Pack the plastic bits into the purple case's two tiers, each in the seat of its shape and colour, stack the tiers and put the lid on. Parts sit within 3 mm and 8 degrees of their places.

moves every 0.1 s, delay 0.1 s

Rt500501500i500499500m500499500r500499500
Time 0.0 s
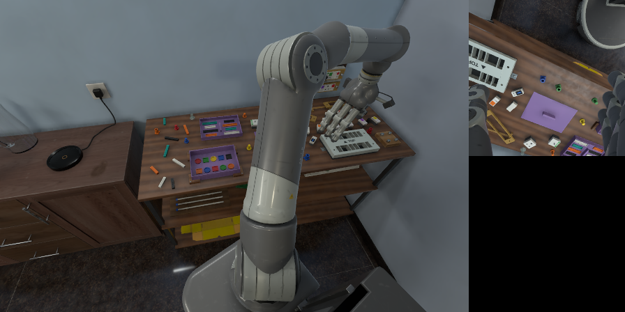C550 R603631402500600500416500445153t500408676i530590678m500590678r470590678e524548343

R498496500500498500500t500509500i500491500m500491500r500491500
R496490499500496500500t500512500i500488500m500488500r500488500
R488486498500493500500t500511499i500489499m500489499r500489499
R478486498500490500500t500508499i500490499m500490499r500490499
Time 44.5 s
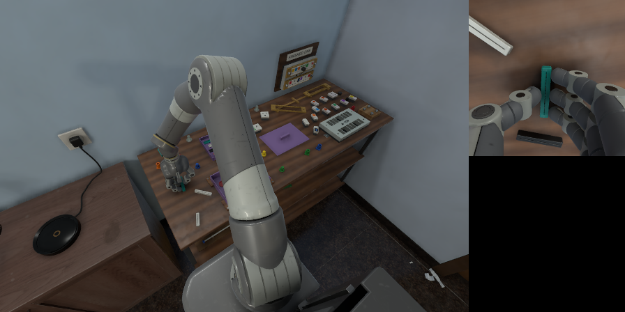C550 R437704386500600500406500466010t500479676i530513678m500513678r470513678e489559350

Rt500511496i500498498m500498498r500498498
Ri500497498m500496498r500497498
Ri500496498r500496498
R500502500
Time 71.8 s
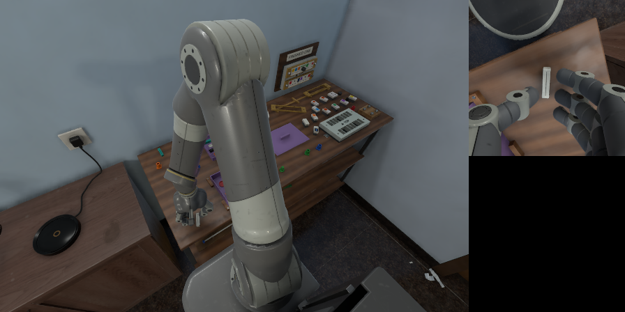C550 R461695342500600500401500488021t500477676i530521678m500521678r470521678e495535323

R501520500
R500520500
R500514500
R501510500
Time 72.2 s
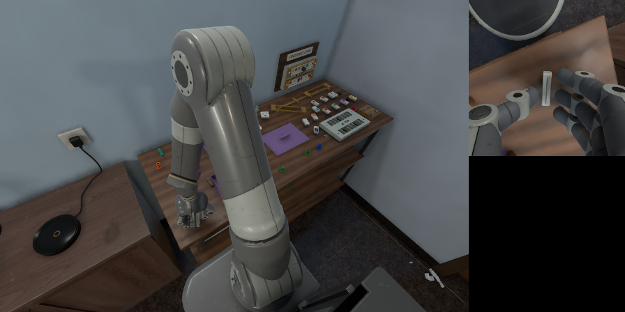C550 R461703341500600500401500488021t500477676i530521678m500521678r470521678e488540328

R500507500
R499504500
Rt500504500i500496500m500496500r500496500
Ri500495500m500495500r500495500
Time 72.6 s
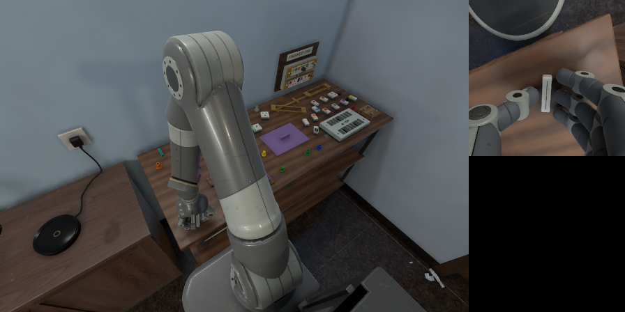C550 R461705342500600500401500488021t500477676i530521678m500521678r470521678e486541329

hold
Rt500505500i500495500m500495500r500495500
Ri500495500m500495500r500495500
Rt500505500i500495500m500495500r500495500
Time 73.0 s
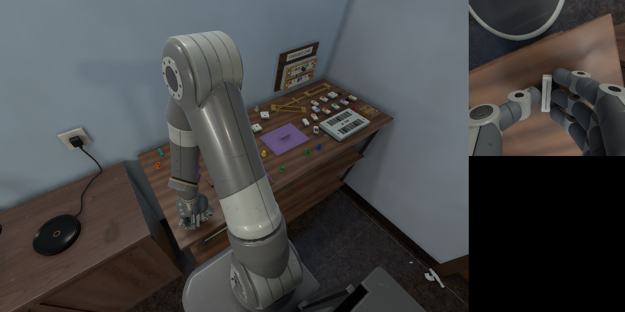C550 R461705342501600500401501488013t500479676i530515678m500515678r470515678e486541328

Rt500501500i500495500m500495500r500495500
Ri500499500m500499500r500499500
Rt500505498i500499499m500498499r500499499
Rt500509496i500498498m500497498r500498498
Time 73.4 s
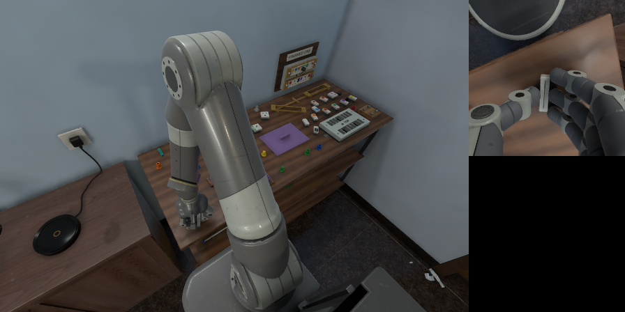C550 R461705342501600500401501488010t500479676i530513678m500513678r470512678e486541328

Rt500511496i500496498m500496498r500496498
Rt500511496
Rt500510497
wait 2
R500499500
R500496500
R500489501500501500500
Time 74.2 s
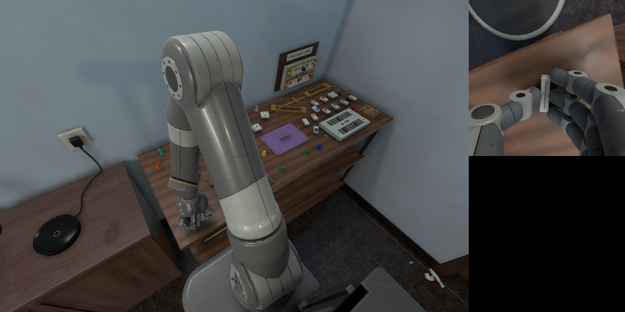C550 R461704341500600500401500488009t500481676i530513678m500513678r470512678e487540328

R500481503500503500500
R501475512500507500500
R503473524500511500500e530490495
R504477537500514501500
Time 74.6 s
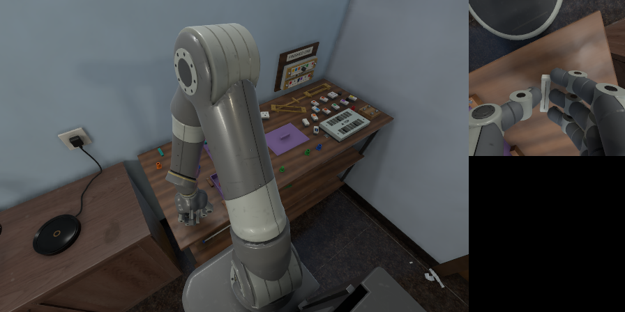C550 R461695345500600501400500495009t500481676i530513678m500513678r470512678e497536324

R504483546500515501500
R504489550499515500500
R504494551500515499500
R505497551500515500500
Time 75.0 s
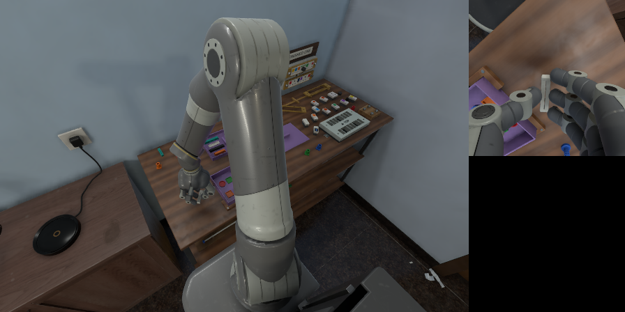C550 R463688365500600500402500518009t500481676i530513678m500513678r470512678e503538329

R505498551500515500500
R505499551501515500500
R505500551501515500500
R505500551501515500500
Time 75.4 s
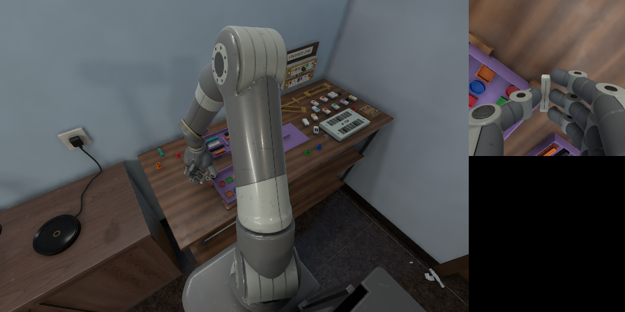C550 R465688388500600500408500540009t500481676i530513678m500513678r470512678e504544339

R505500551501515500500
R505500551501515500500
R504500551501514500500
R505501551501514500500
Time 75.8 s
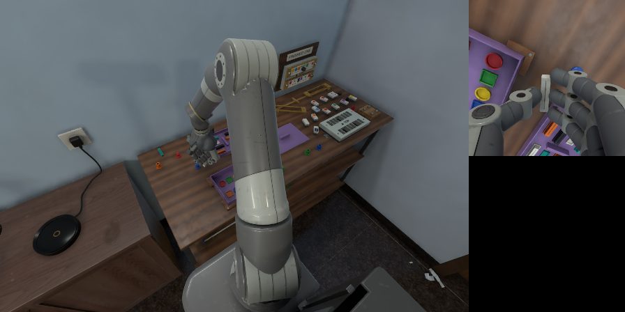C550 R468688411500600500420500560009t500481676i530513678m500513678r470512678e503553348

R505501551501515500500
R505502551501515500500
R504505550501515500500
R504509544501513500500
